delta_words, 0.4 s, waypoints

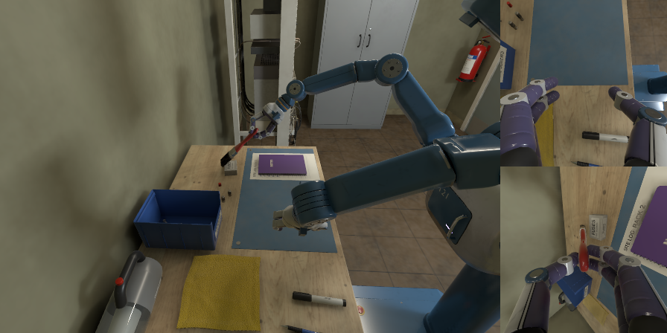R 0 502 944, -72 68 -12, 68 73 5, 6, tips 0 -12 144, 12 12 146, -12 10 146. L 109 536 472, 1 85 53, 99 6 -12, 74, tips 0 46 145, 12 -45 147, -12 -45 146. Camera 683, -2 58 81, 100 3 0

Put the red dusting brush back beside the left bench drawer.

R right 2 up 20 near 3 tipaway 0 close 6t500531481i500473486m500471483 L right 0 close 1t500500500i500500500m500500500
